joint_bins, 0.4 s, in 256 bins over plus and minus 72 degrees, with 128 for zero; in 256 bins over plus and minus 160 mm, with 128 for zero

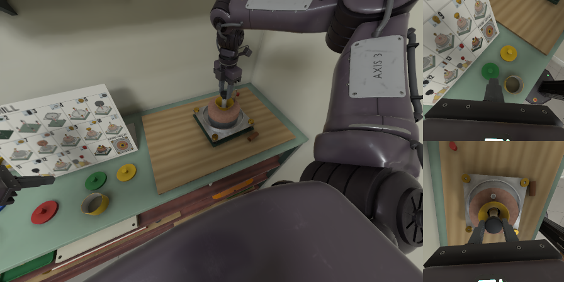R joints 127 40 -131 79 -79 30 22, 556 -326 1061, 0 0 -100, -99 -17 0, 38. L joints 128 83 -126 105 -65 22 -123, 482 340 1017, 25 -43 -87, -87 -50 -1, 0. Torso joints 737. Base. Head -27 54. Camera 119 -34 1438, 51 -27 -82, -46 -89 0

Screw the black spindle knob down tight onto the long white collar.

128 128 128 129 128 128 208 67 128 128 128 128 128 128 128 0 128 128 128 128 128 128
